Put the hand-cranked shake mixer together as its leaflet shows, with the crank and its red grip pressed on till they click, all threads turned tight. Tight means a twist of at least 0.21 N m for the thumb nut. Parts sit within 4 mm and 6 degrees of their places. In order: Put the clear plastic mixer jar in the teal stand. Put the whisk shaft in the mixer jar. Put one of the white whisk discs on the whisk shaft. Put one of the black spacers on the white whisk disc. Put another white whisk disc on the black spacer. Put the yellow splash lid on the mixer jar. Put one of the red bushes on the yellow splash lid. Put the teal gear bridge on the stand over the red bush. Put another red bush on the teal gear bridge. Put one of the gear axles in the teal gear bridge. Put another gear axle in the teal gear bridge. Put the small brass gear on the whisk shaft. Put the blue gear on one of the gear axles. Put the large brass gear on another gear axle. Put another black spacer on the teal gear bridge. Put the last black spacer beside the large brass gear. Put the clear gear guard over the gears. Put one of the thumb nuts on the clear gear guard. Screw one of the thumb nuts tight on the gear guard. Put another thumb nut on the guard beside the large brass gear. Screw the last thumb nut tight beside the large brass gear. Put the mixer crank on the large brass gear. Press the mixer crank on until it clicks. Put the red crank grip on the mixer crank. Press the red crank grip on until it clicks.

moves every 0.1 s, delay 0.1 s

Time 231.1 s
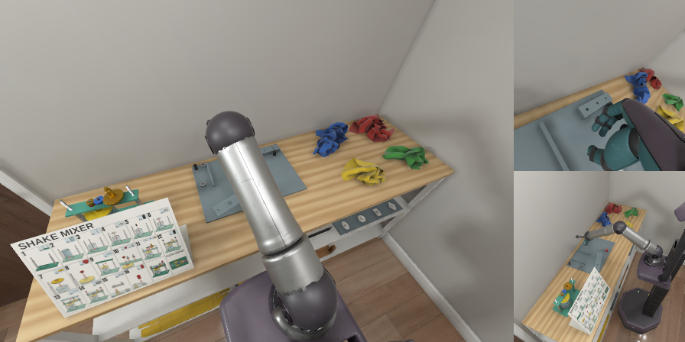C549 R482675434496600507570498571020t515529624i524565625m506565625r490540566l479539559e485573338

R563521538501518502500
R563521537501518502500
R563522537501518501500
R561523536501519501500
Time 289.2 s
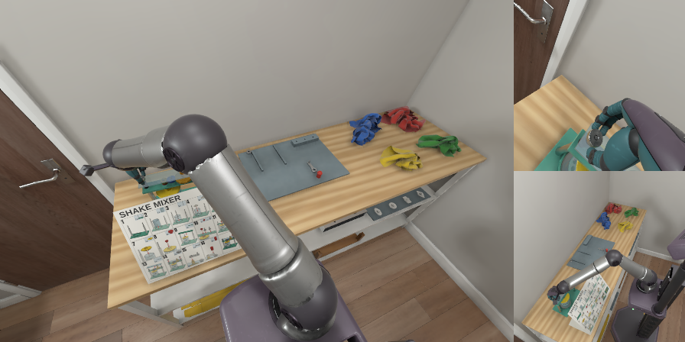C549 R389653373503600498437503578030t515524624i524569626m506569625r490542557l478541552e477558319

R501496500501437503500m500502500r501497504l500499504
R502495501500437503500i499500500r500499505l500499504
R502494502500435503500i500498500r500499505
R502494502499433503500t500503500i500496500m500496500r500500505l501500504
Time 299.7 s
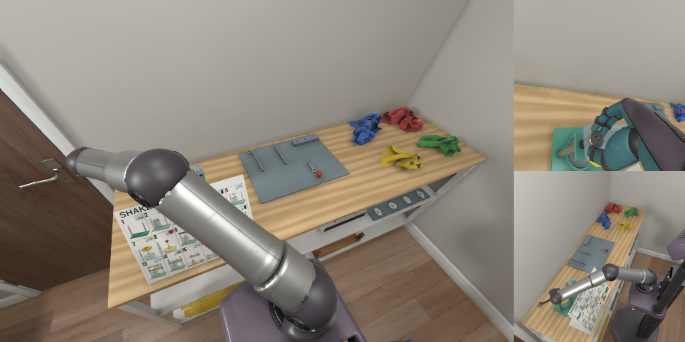C549 R388653373500600500525500597020t515529624i524564625m507565625r490543556l478542551e458568305

R503497501500441500500t500498500i501502500m500502500
R503497500500429500500t500496500i500504500m500505500
R502498500500427500500t499495500i499507500m500506500r500499502l500499501
R502498499500430501500i499505500r500498506l501498505
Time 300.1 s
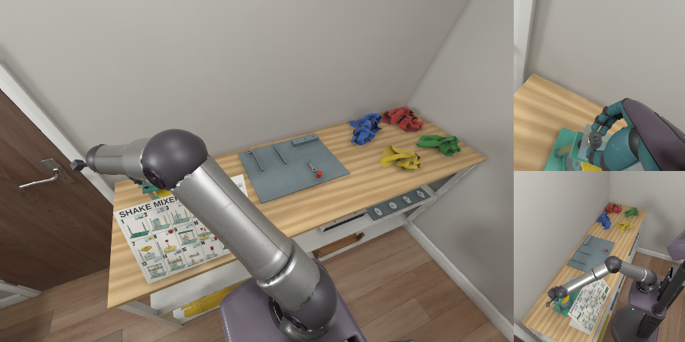C549 R389652374501600499467502594028t516525624i525567625m507568625r490543556l478542551e472559313

R501498499501434502500t499498500r500499504l500499504e563514572
R501497499501436502500r500497504l500499502
R501495500501437503500r500498504l501499504
R501494501500435503500l501499504
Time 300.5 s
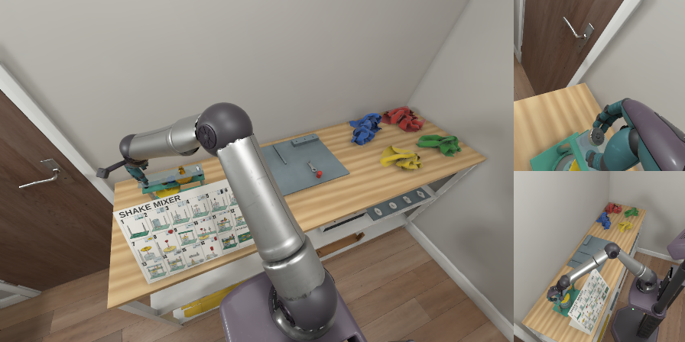C549 R389654373504600499413503550034t515522624i524571625m507571625r490540561l478540555e490566335

R502494501499433503500l501500504
R502495502499432503500t500505500i500496500m500496500r500501502
R502496502499434504500r500501502
R501497501498438503500t500505500i500495500m500496500
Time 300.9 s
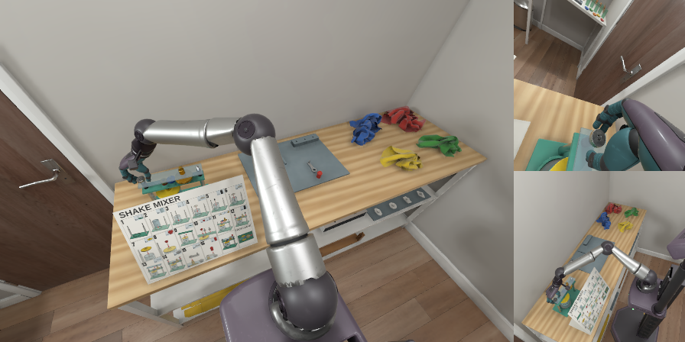C549 R388653372503600501402503482029t515524624i524569625m507569625r490540565l479539559e494588350

R502498500498455503500t500504500i500501500m500501500
R502499499499477502500t500504500i500501500m500501500
R503498499499509501500t500504500
R503498499500536500500t500503499i500497500m500498500e534474505
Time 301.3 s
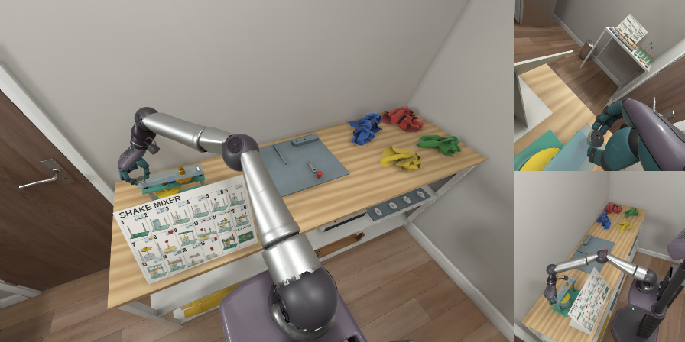C549 R389653373500600501419501441025t515528625i524568625m507569625r490540566l479539560e487597350

R503498500500554500500t501508498i499494499m500495499r500500498l500500498
R502497499500562501500t501512496i499492498m499493498r500500497
R502498499500565501500r500500497l501500497
R501498499501564502500t501512496i499493498m500493497r500500497
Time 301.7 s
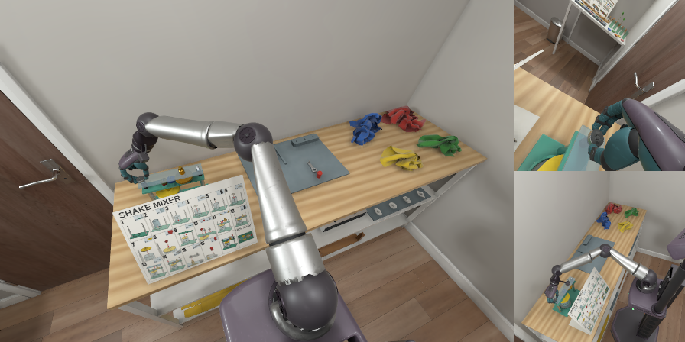C549 R388653373502600500400502491020t515531624i524566625m506567625r490540564l479539558e496580347

R501497499501563502500m500494498r500500497l501501497
R501497499501562502500r500500497
R502497500501562502500t503512497r500500497l500500498
R502497500501564501500r500501497l500500498e441478428
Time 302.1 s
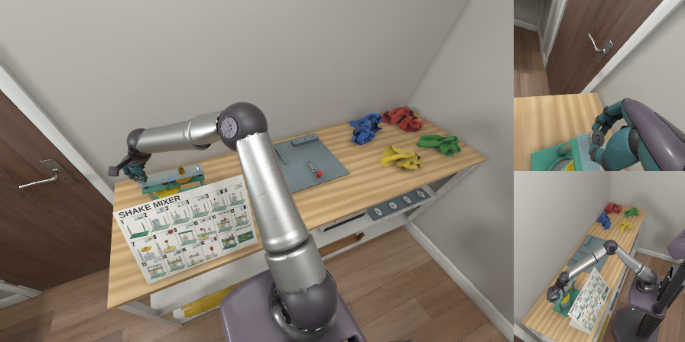C549 R388653372502600499417502556019t513531623i524565625m506566625r490540560l479540555e483560326

R502497500502568501500
R501497500502573501500m500494498r500501498l500501498
R501498501503576500500
R501498500503566500500
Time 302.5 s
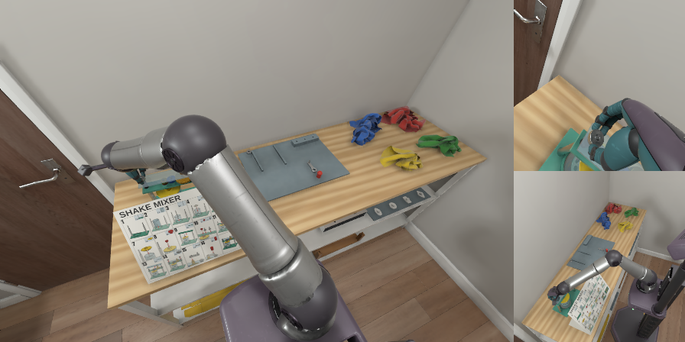C549 R388653373500600498476502597020t515531624i524565625m506566625r490541557l479541552e466562309

R501498499502545499500r500501499l500501499
R502498499
hold
Rt502514496i499495499r499501499
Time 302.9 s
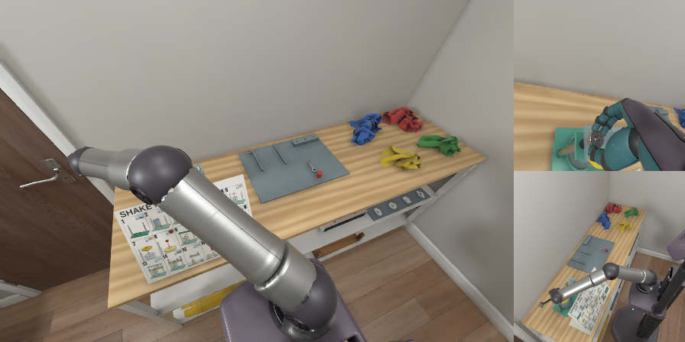C549 R388653373500600500524500597020t515530624i524565625m506565625r490542556l478542551e458569306

hold
hold
R502498501500477500500t501508498i499497499m500498499e516484505
R503497501500454500500t500501500i500499500m500499500
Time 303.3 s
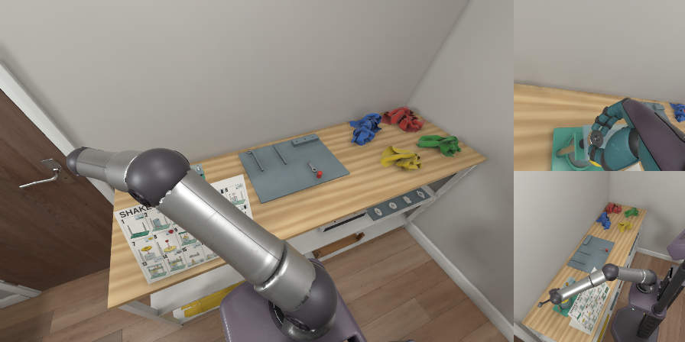C549 R388653373500600500525500597020t515530624i524565625m506565625r490543556l478542551e459568306

R503497501500434500500t500498500i500502500m500502500
R503498500500427500500t499497500i500505500m500505500
R503499499500428500500t498497499i500506500e559486550
R502498499501431501500i500503500
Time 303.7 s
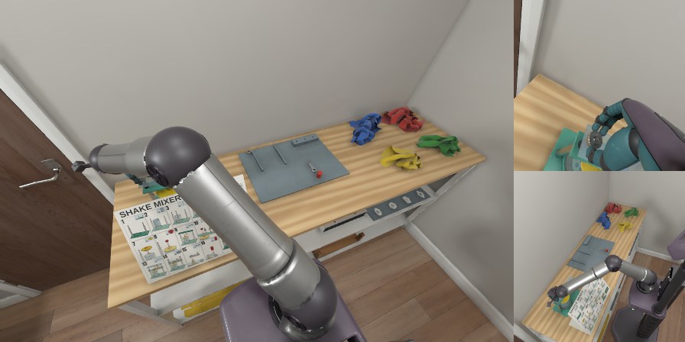C549 R389653374501600499461502592027t515526624i524568625m506568624r490543556l478542551e473559315

R501498499501435502500t500497500i500502500r501498503l501498502
R501496499501436502500r500498506l500499503
R501496500500437502500m500501500r500499505l501498506
R501495501500435503500r500500503
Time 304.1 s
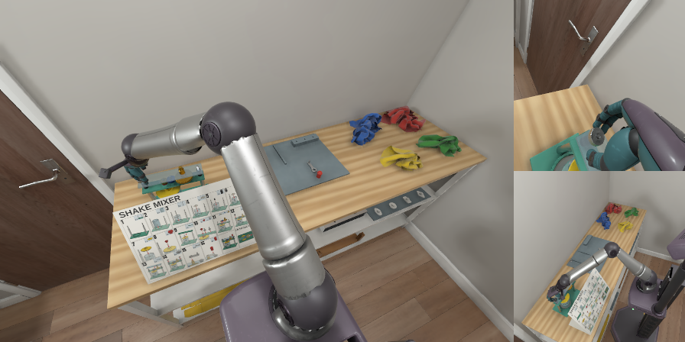C549 R389654372503600500411503545032t515523624i524571625m506570624r490540560l478540554e491567336

R502495502499433503500t500504500i500498500m500498501r500500505l501499505
R502495502499433503500t500505500i500496500m500497501
R502496502498434503500t500505500m500496500l500500502
R502497501498442503500t500504500i500496500m500495500
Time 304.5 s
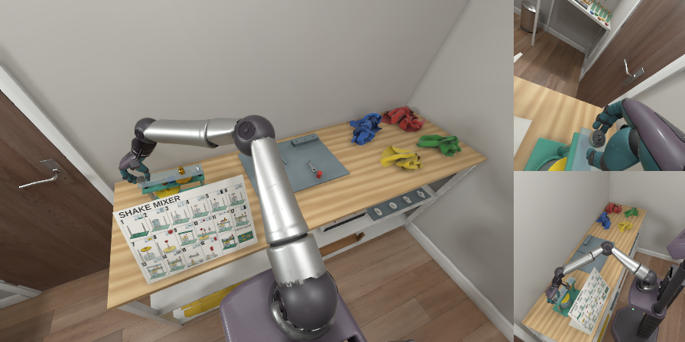C549 R388653373503600502403503477027t515526624i524568625m506568625r490540565l479539559e493589350

R502499499498460502500t500504500i500496500m500495500
R503499499499486502500t500504500i500501500m500495500
R504498499499517501500t500501500i500499500m500500499e520492506
R504498500500542500500t500507498i499496499m500498499r500500499l500500499
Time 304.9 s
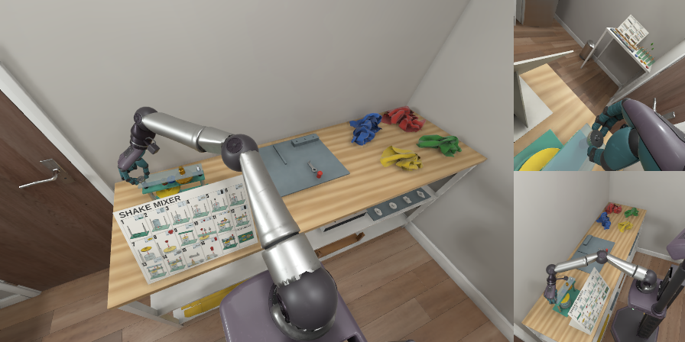C549 R389653373500600501418501442022t515529625i524567625m506564626r490541566l479539560e488596350

R503497499500557501500t501512496i499493498m500495497r500500497l501500497
R502497499500564501500t502512496i499492498m500492497
R502497499500565502500t502512496i499492498m500491497r500500497l501500497
R501497499500564502500r500500497l501500497
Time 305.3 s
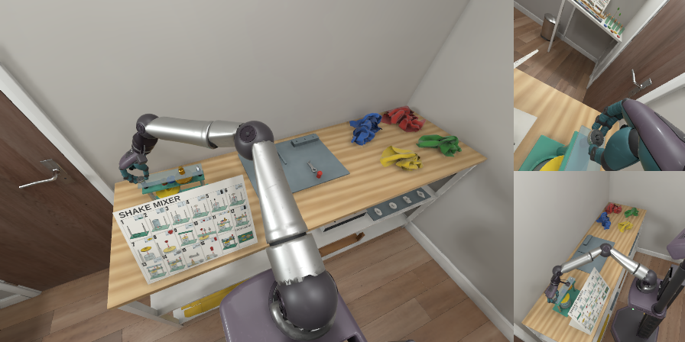C549 R388653373502600501400502497019t514531624i524566625m506565625r490540563l479539557e496578346

R501497499501563502500m500493498
R502497499501562502500t503513497r500500497l500500498e448447425
R502497499501562502500
R502497499501565502500r500501497l500500498
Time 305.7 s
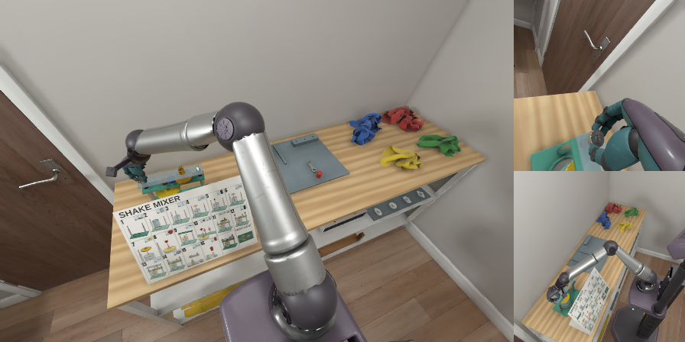C549 R388653373502600499420502560019t514531624i524565625m506564625r490540559l479539554e482560325

R501497499502570501500
R501497499502574501500e440519452
R501498500503576500500r500501499l500501499
R501498500503561500500
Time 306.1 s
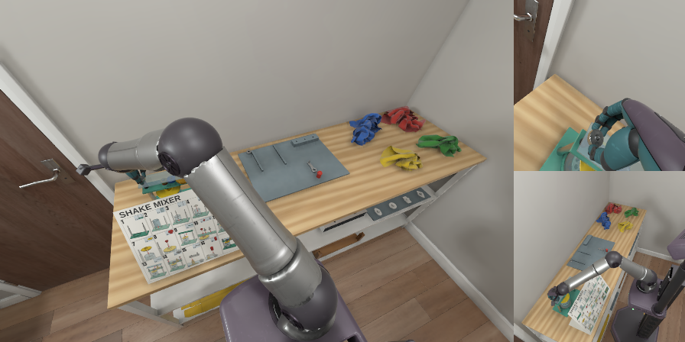C549 R388653373500600498482502598019t515530624i524565625m506564625r490541557l479539552e465562309

R501498499503539500500
Rt503514496r499501499l500501499
R502498499501507500500
hold
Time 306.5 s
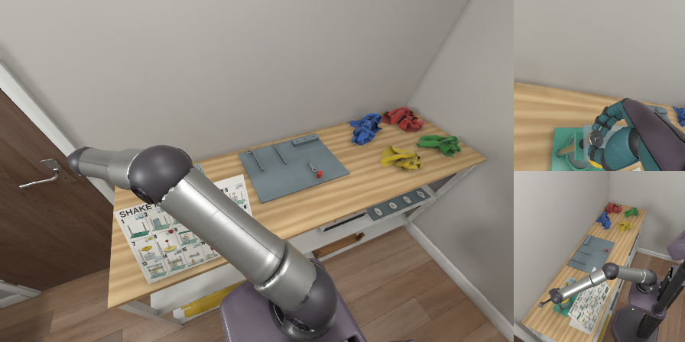C549 R389653373500600500524500597019t515530624i524565625m506563625r490542556l478541551e458569306

hold
R502498500500477500500t502513496i499495499m500495498r500501500l500501500
R502497501500454500500t501506498i499498499m500498499
R502497501500435500500t500499500i500501500m500501500r500499500l500499500e547465521
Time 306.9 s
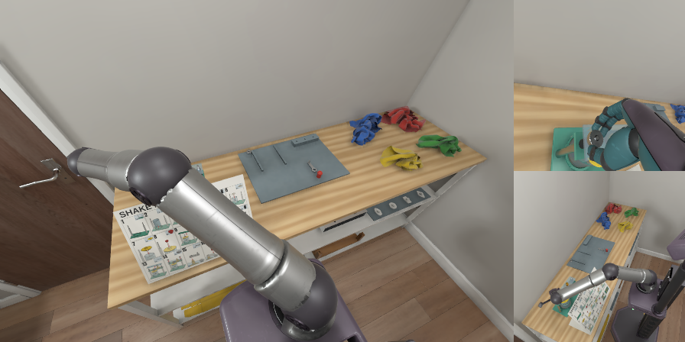C549 R389653373500600500515500599019t516530624i524565625m506563625r490543556l478542551e462565307

R502497500500428500500t499498500i500502500m500503500r500499500l500499500
R502497500500428500500t499497500i500504500m500505500
R502498499501432501500t499494500i500507500m500507500r500499502l501499502
R501497499501435502500t499495500r500499506l501499505
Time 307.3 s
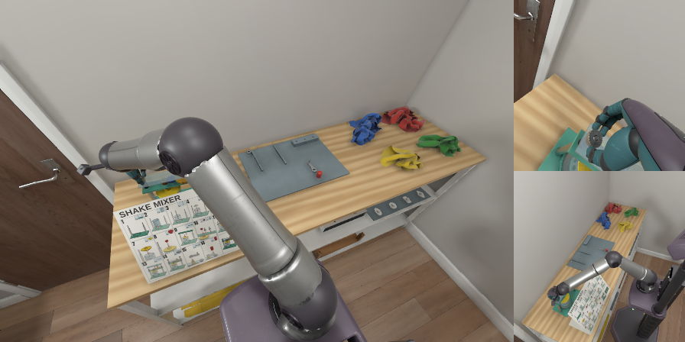C549 R389653373502600498444503583027t516526625i524569625m506567625r490542556l478541551e478559320

R501497499500437503500t499497500i500501500r500499505l501499505
R501496500500438503500i500499500l501500502e556559578
R502495502500437503500r500500502l500500502
R502495502499435503500t500504500i500498500m500499500r500500505l500499504
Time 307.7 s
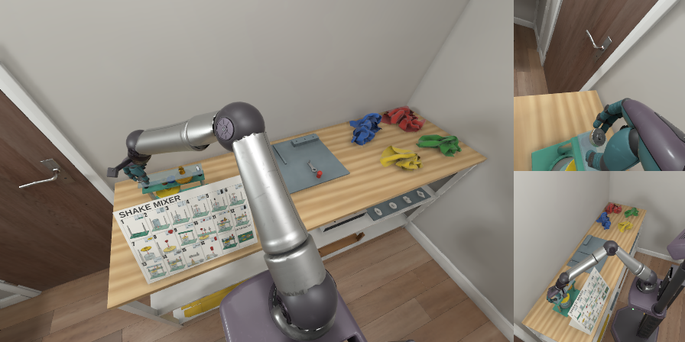C549 R388654372503600500404503529034t515522625i524571625m506571625r490541561l479540556e494573342

R502496502499435503500t500506500i500496500m500496500
R502497501498435502500i500496500l501500502
R502499500498442502500t500505500i500496500m500496500
R502500499498459502500t500505500i500495500m500496500
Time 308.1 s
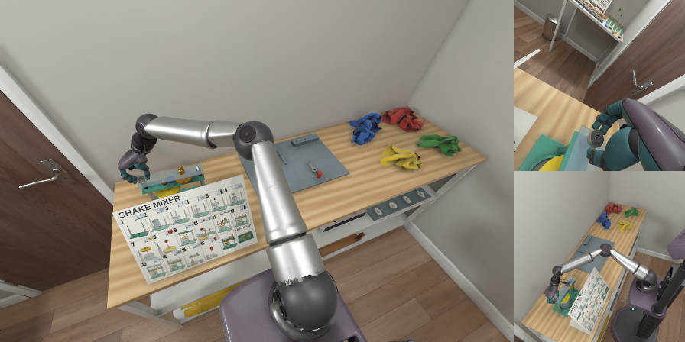C549 R388652373502600502408502461026t515527625i524568625m506568625r490541566l479539560e490594350

R503500498499483501500i500501500m500496500
R503499499499515501500t500501499i500499500m500501500
R503498499500540500500t500507498i499497499m500499499r500500499l500500499e536469505
R503498499500556500500t501512497i499494499m500495498r500500497l500500497
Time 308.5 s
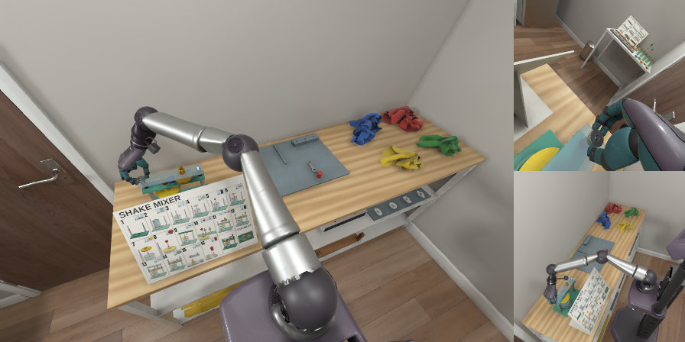C549 R389653373501600501414501448023t515529624i524567625m506567625r490541566l479539560e491594351

R502497499500563501500t502514496i499493498m500492497
R501498499500565502500i499492498r500500497l501500497
R501498499500564502500m500492497r500500497
R501498499501563502500l501501498
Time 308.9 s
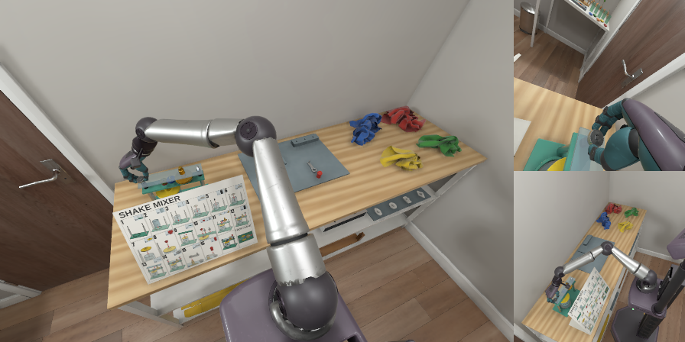C549 R388653373502600500401502512020t515530624i524565625m506566625r490541563l479539556e495573343

R502498499501562502500t502514496r500500497l500501498
R502497499501562502500m499493498l500500498e443462423
R502497500501565501500t503514496r500501497l500500498
R502497499501570501500
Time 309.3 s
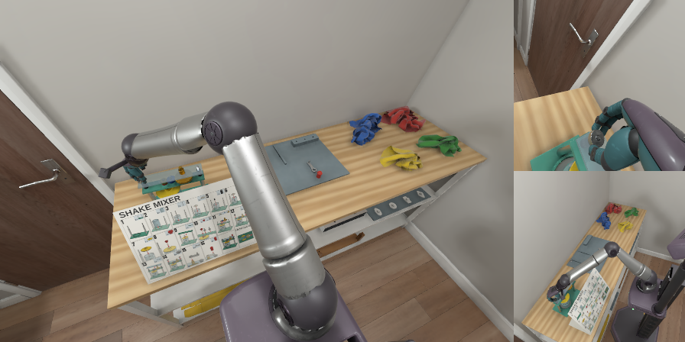C549 R388653373501600499430502571020t514531624i524565625m506566625r490541559l479540554e479559320

R502498500502574500500
R501498501503576500500r500501498l500501499e442534467
R501498500503562499500
R502498500502540499500
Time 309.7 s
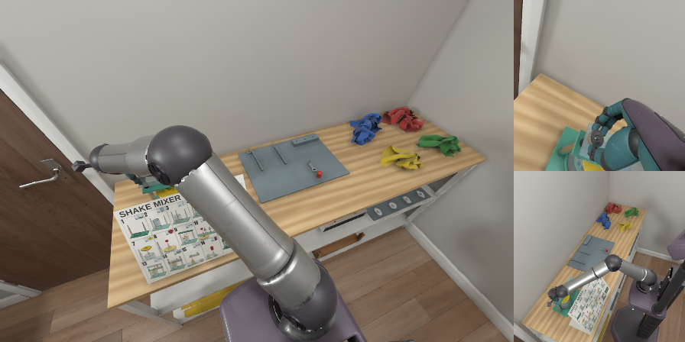C549 R388653373499600498501502600020t515530624i524564625m506565625r490542557l479540552e462565308

Ri499495499r499501499l500501499
hold
hold
hold
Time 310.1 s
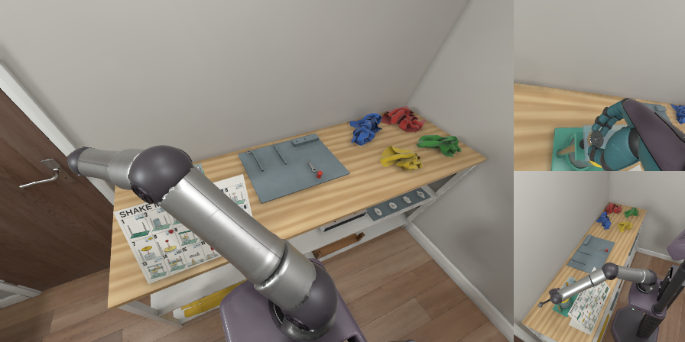C549 R388653373500600500525500597020t515529624i524564625m506565625r490543556l478542551e458569307

R502499500500496500500t502514496
R503498500500477500500t501507498i500498499m500497499
R503497500500455500500t500499500i500501500m500501500
R503497501500437500500t500498500i500503500m500503500
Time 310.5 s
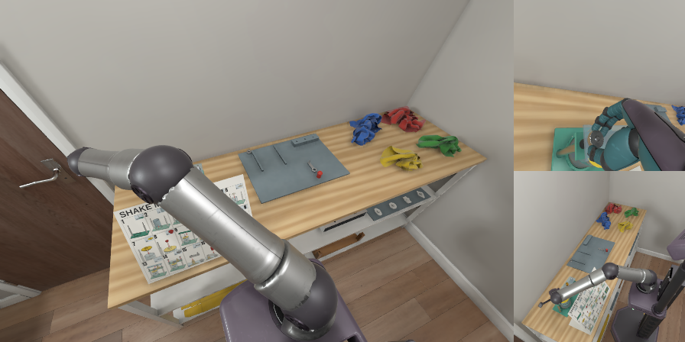C549 R389653373500600500514500599021t516528624i524565625m506564625r489543556l478542551e462565307

R503498501500428500500t499497500i500505500m500505500
R503499500500428500500t499495499i500506500m500505500r500499502l500499502
R502499499501431501500i500504500m500504500r500499504l500499503e561503563
R501498498501435501500t500497500r501497505l501498506
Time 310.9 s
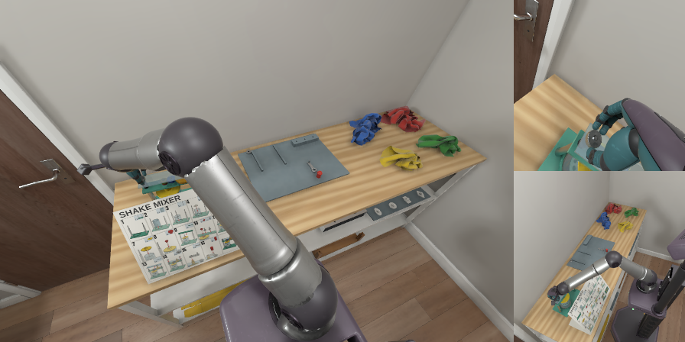C549 R389653373502600498445503583031t515523624i524570625m506570625r490542557l478541552e478559320

R501497499501436502500r500499506l501499504
R501496500500437502500l500500503
R501495501500436503500t500501500r500501503l500500502
R502495501499435503500t500502500i500498500m501499501r500500503l501499503
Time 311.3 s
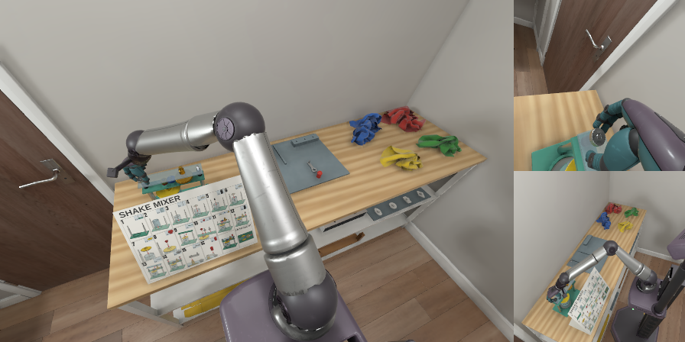C549 R389654372504600500405503530034t515521624i524571625m506571625r490541564l478540557e494573342

R502496502499434503500t500505500i500496500m501497501l501499502
R502496502498435503500i500495500m500496500
R502498501498441503500t500504500i500495500m500495500
R502499499498459502500t500504500i499500500m500495500
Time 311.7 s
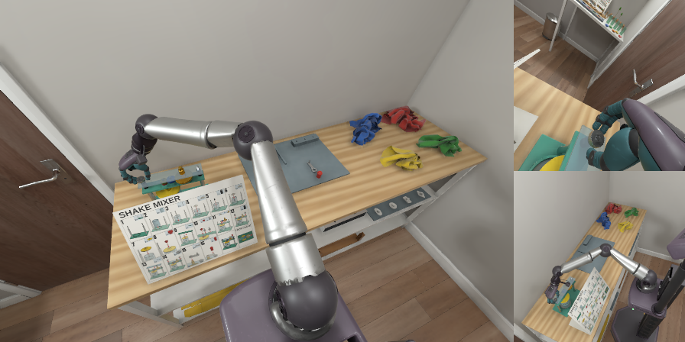C549 R388653373502600501408503462027t515526624i524568625m506568625r490540566l479539560e490594350

R503500499499483502500t500504500i500501500m500495500
R504499499500515501500t500501500m500501500e517493506
R504498500500540500500t500504499i500496500m500498499r500500499
R503497500500556500500t500509498i499493499m500494498r500500497l500500498
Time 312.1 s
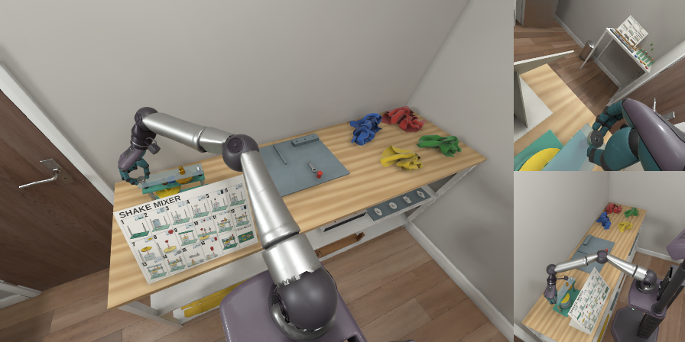C549 R389653373501600501414501449024t515528624i524568625m507567626r490540566l479539560e491595351

R502497500500563501500t501513496i499492498m499491497l501500497
R502498499500565502500r500500497
R502498499500565502500t501513496i499492498m499490496r500500497l501501497
R502498499501563502500t501511497i499494498m500492497r500500497
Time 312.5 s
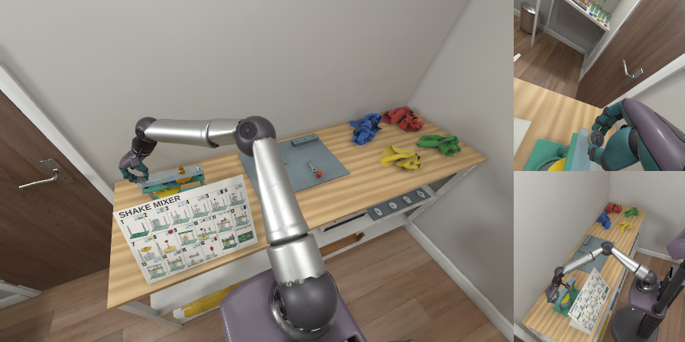C549 R388653373502600500401502512020t515530624i524565625m506565626r490540563l479539557e495573342

R502497500501562502500t501512497m500491497r500500497l500500498e449445426
R502497500501562502500t502513496i499494498r500501497l500500498
R502497500501565501500l500500498
R502497499502569501500r500501497l500501498
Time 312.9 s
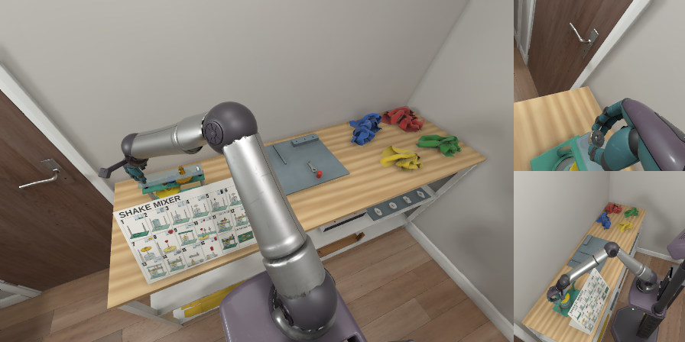C549 R388653373501600498430502571019t515530624i524565625m506565626r490541559l479540554e479559320

R502498500502573500500e441517451
R502498500503576500500
R502498500503563500500r500501499l500501499
R502498499502540499500
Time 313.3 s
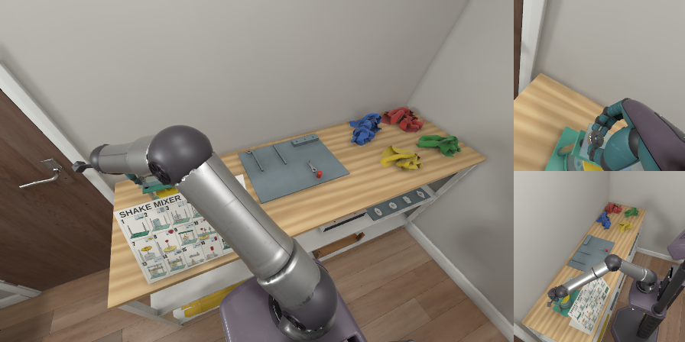C549 R388653373500600498500502600020t516529624i524564625m506564625r490541557l478541552e462565308

hold
hold
hold
R502498499501501500500
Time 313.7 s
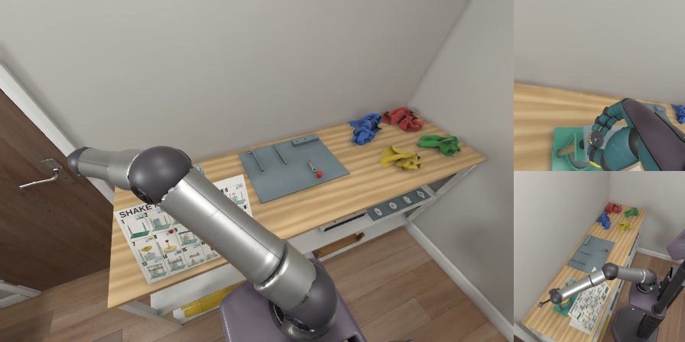C549 R388653373500600500525500597020t516529624i524564625m506564626r490542556l478541551e458569306

Rt499514496i499495499m500493497r499501499
hold
hold
R502498500500485500500t500506499i500497500m500496499
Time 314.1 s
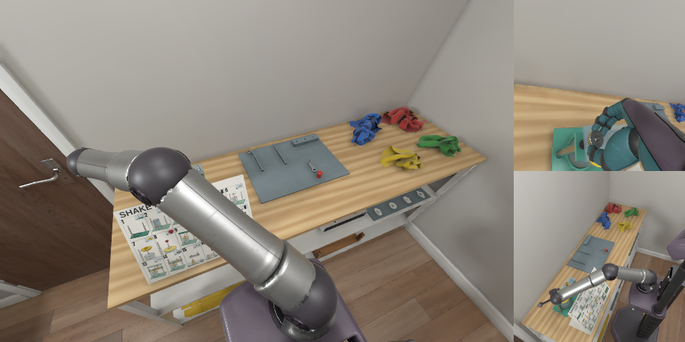C549 R388653373500600500526500597020t516530624i524564625m506565626r490543556l478541551e458569306

R503498500500463500500t500499500i500500499m499500500r501500500
R503497500499442500500t500498500i500503500m500502500e541466517
R503497500499430500500t500497500i500505500m500505500
R503498500500428500500t499496500i500506500m500507500r500498502l500499502
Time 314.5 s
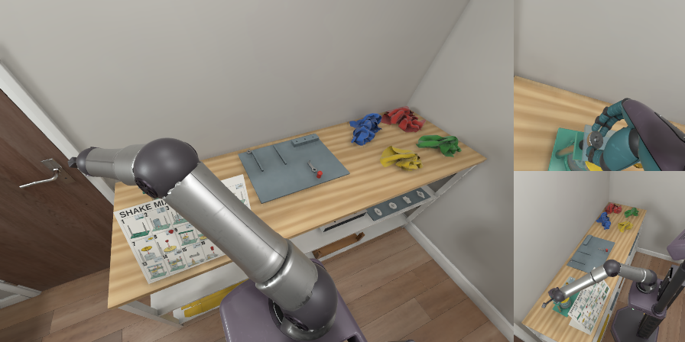C549 R389653373501600499487501599025t517526624i524566625m506566626r491543556l478541551e468561310

R502498499501431501500t499496500i500504500r499499504l500499503
R501498498501434502500r500497505l501497504e562514569
R501497499501436502500t499499500r500499506l501499505
R501496500500437502500
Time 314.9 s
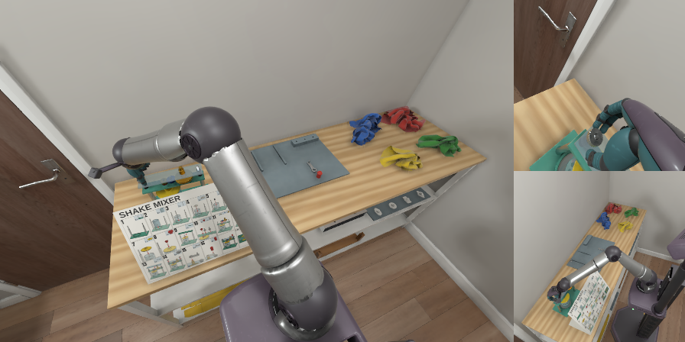C549 R389654373503600499424503564034t516522624i524571625m506571625r490540561l479539555e485562329

R501496501500437503500r500501503l500500503
R502496501499436503500m501500500r500500502
R502496501499435503500t500505500i500496500m500495500r500500502l500500502
R502497501498435503500m500495500
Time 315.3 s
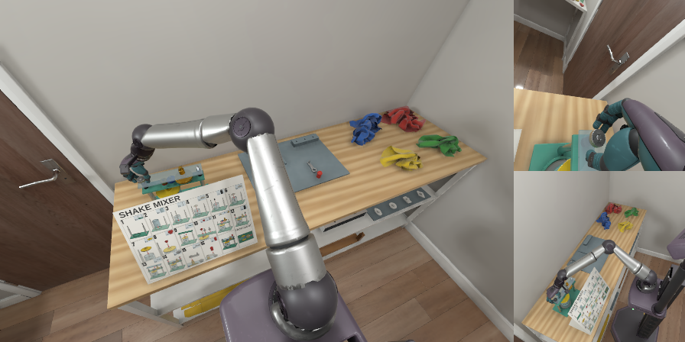C549 R388654372503600501400503502033t515522624i524571625m506571625r490540565l479539559e496582348

R502498501498437502500i500496500m500495500
R502499500498451502500t500504500i500496500m500495500
R502500498499472501500t500504500i499500500m500500499
R503499498499503501500t500504500i500501500m500501500
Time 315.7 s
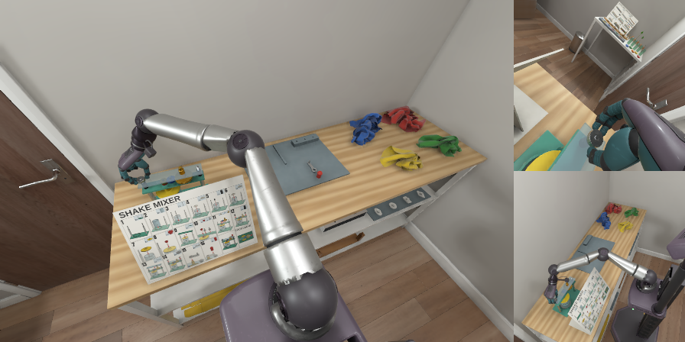C549 R388653373501600501417501444023t515528624i524567626m506565626r490540566l478539560e487598350

R504498499500531500500t500502499i500498499m500497499e531479506
R503498500500551500500t500506498i500495499m500493498r500500498l500500498
R502497500500561501500t501509497i499493498m500490497r500500497l501500497
R502498500500565502500t501510497i499493498
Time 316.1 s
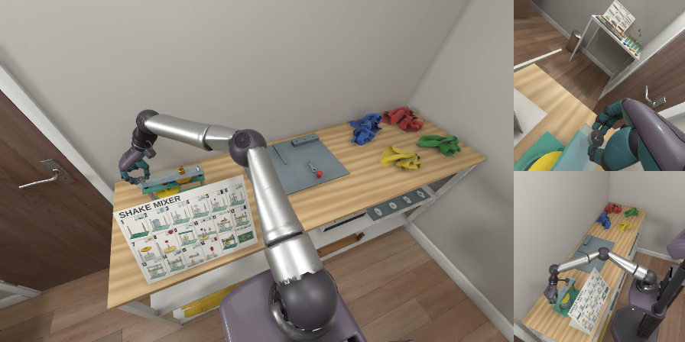C549 R388653373502600501404502470021t515530624i524566625m506566626r490541565l478539559e496588350

R502498499500565502500t501511497i499493499m500491497r500500497l501501497
R502498499500564502500r500500497
R502498499501563502500l500500498
R502497500501562502500t503512497r500500497l500500498e444455423
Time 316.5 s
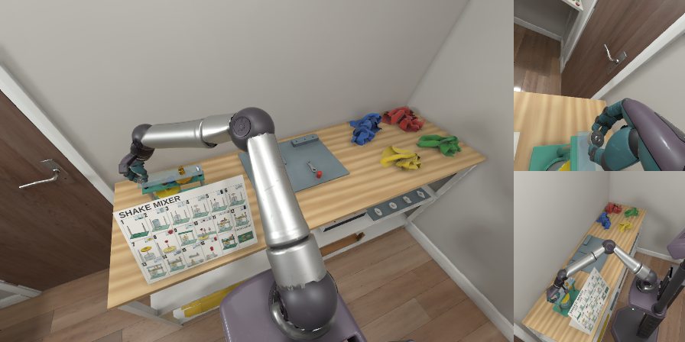C549 R388653372502600499408502538019t514530624i524565625m506565625r490540561l479540555e489565334

R502497500501563502500l500500498
R502497500502568501500
R502498499502573501500t502511497r499501498l500501498e440510445
R501498500503576500500
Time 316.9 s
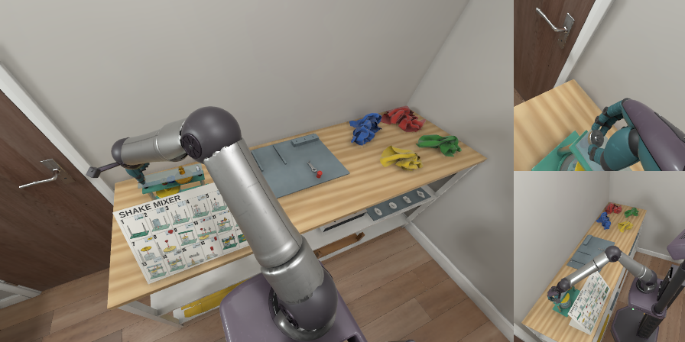C549 R388653373501600498453502588019t516530624i524565626m506565625r491540558l479540553e471559313

R501498500503570500500
R501498499502550500500r500501499l500501499
hold
hold
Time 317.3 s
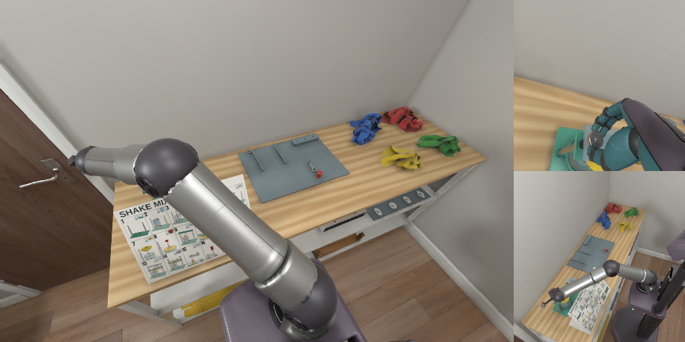C549 R388653373500600499519501598020t516529624i524564625m506564625r490542557l478541551e459568307

R502499499i499496499m499494498r500501499
Rt501509498i499498499m500496498
Ri499497499m500495498
R502499499501493500500t500506499i499498499m500497499
